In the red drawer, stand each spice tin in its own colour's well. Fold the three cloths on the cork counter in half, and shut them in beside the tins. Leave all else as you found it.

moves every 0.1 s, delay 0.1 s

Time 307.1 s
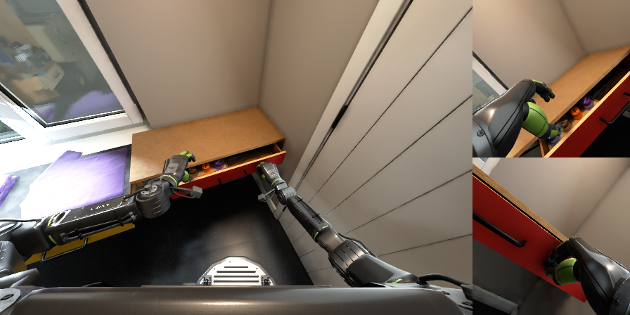C551 R530671374477574563473433569000t516541623i524552625m505546623r490541560l478540555e573622263 L453623338508588547502547412056t515489624i524418625m507418625r490460566l478461559e379587263 E500550

R491496520503500501500m500505502
R492496518502500501500
R493496517502500502500
R493496515
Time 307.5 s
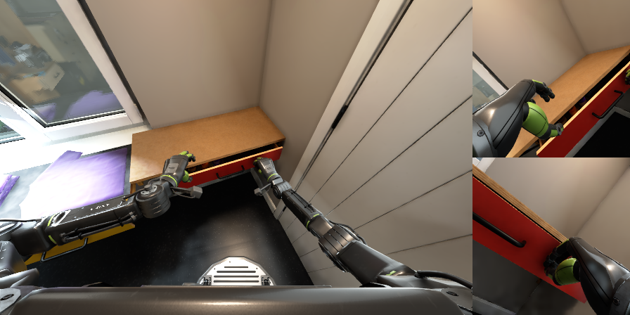C551 R527671382476572565475430567000t516541623i524551625m505546623r490541560l478540555e569619272 L453623338508588547502547412056t515489624i524418625m507418625r490460566l478461559e379587263 E500550

R494496513502500501500
R495497511
R496497509
R496496507
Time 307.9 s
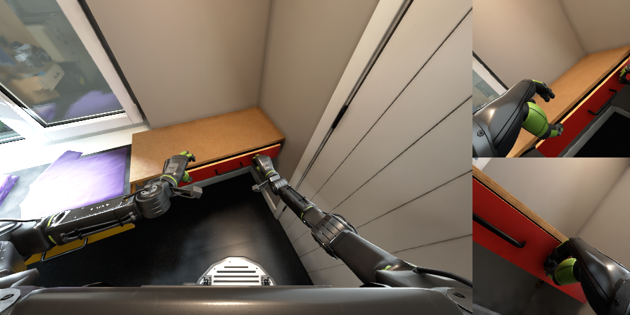C551 R525671385475571566475429566000t516541623i524551625m505546623r490541560l478540555e565616277 L453623338508588547502547412056t515489624i524418625m507418625r490460566l478461559e379587263 E500550

R497496506
R498497504
hold
Rm500501501
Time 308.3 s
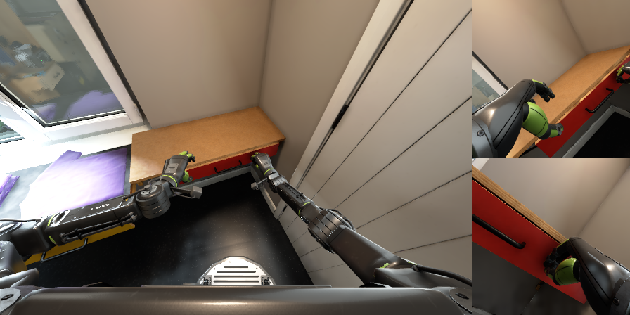C551 R525670387475571566475429566000t516542623i524552625m505550625r490541560l478540555e563615279 L453623338508588547502547412056t515489624i524418625m507418625r490460566l478461559e380587262 E500550

hold
hold
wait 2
R501499498t500502500m500499500
hold
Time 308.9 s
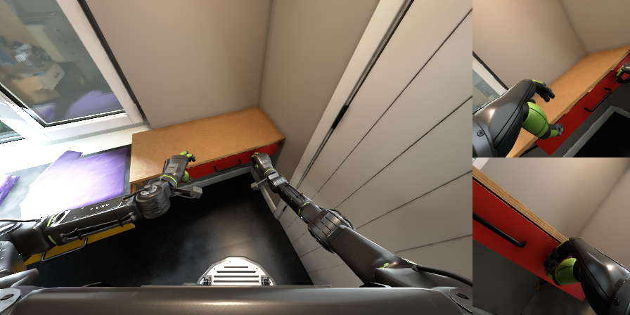C551 R525670387475571566475429566000t516542623i524552625m505550625r490541560l478540555e564615279 L453623338508588547502547412056t515489624i524418625m507418625r490460566l478461559e379587262 E500550

R501498499
Rm501499499
Rt500503499
hold
